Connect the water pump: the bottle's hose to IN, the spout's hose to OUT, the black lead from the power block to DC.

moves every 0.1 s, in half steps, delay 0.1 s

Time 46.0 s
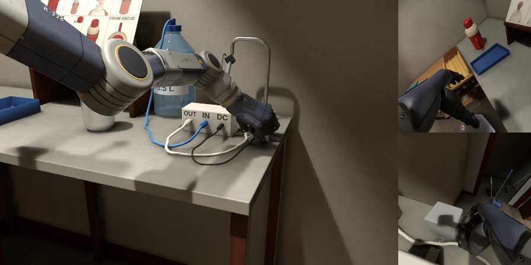C519 R537575459518589542592500461016t516525607i518568608m507544565r490541557l478541552e466523378 L384504442503600501592497461096t515512623i521394624m504394625r487393622l472396602e385477359

Rt499492500m499500506r500499504l500499503
Rt500497500i499503500m499500506l501499505
Rm500499505r500500502
Rr500500502l501500504
Rm500500501r500500502l500500502
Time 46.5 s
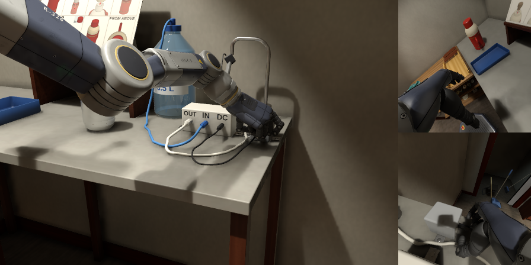C519 R538576459518589542592500461028t515517607i516577607m506543573r490540562l479539558e466523378 L384504442503600501592497461096t515512623i521394624m504394625r487393622l472396602e385477358

Rr500500502
R495490494r500500502
R493480490r500500502
R491464478500498500500
R486442467e514514460
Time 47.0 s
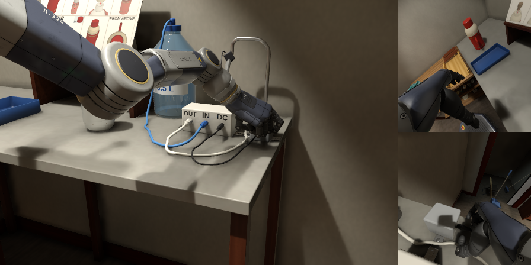C519 R537571457518589542592500461028t516517607i516577608m506544574r490540566l478539560e467525374 L384504442503600501592497461096t515512623i521394624m504394625r487393622l472396602e385477358

R479432454500492500500e515520443
R476430441500484500500
R475434434499480501500
R473436435500478500500
R476444444500480500500
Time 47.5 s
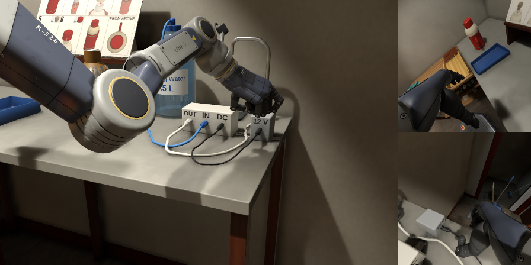C519 R531553442512589544597500474028t516517607i516577608m506544574r490540566l478539560e469533356 L384504442503600501592497461096t515512623i521394624m504394625r487393622l472396602e385477359

R481456452499482501500
R486466464499486501500e504504469
R491476476500492500500e504500478
R493486487500496500500
R495494494
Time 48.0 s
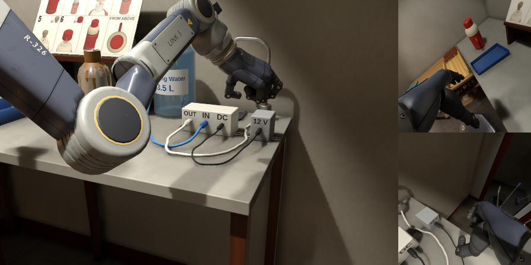C519 R527546433507589545599500485028t516517607i516577608m506544574r490540566l478539560e469534349 L384504442503600501592497461096t515512623i521394624m504394625r487393622l472396602e385477359

hold
hold
hold
hold
hold
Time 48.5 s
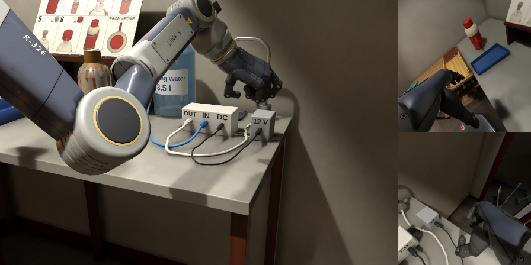C519 R527546433507589545599500485028t516517607i516577608m506544574r490540566l478539560e469534348 L384504442503600501592497461096t515512623i521394624m504394625r487393622l472396602e385477359

hold
hold
hold
hold
hold
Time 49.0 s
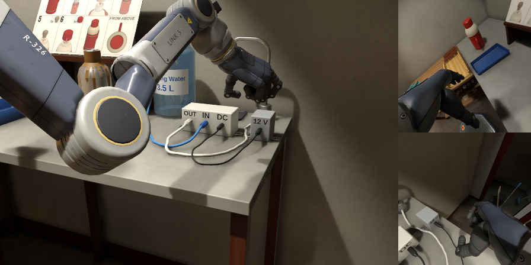C519 R527546433507589545599500485028t516517607i516577608m506544574r490540566l478539560e469534348 L384504442503600501592497461096t515512623i521394624m504394625r487393622l472396602e385477359

done
